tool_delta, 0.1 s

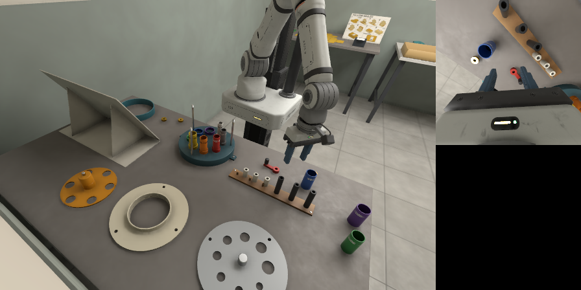R 278 464 515, -1 100 1, -95 -1 -30, 52. Base. Camera 578, 3 63 77, 100 -5 0

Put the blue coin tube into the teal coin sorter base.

R528466510500501501500 B500500500
